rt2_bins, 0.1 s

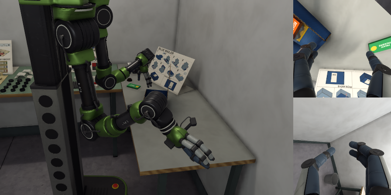R 515 -538 1119, 68 -67 -29, -13 -50 86, 33, tips 0 -26 146, 12 25 147, -12 25 146. L 340 516 916, 9 4 -99, -56 83 -2, 122, tips 0 70 146, 12 -69 147, -12 -68 146. Base. Camera 310 -1077 1613, 3 89 -46, 100 -2 4

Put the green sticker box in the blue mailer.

0 128 128 128 128 128 128 187 128 128 128 128 128 128 128 128 128 120 144 122 128 129 142 9 128 128 128 128 128 128 128 128 128 128 128 128
